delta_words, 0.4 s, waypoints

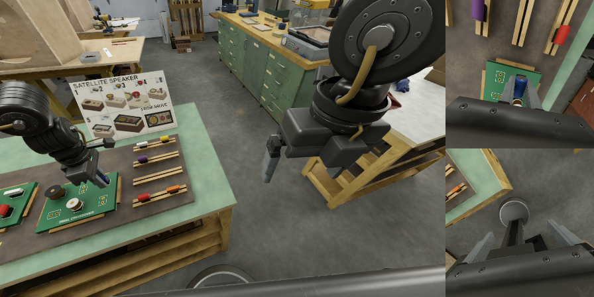R 136 242 160, 0 100 0, 100 0 8, 110. L -394 475 280, 1 100 0, 36 0 -93, 20. Base. Camera 585, 0 75 67, 100 0 0

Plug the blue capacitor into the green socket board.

R right 0 L left 145 down 12 near 69 cw 1 close 20 B500500500
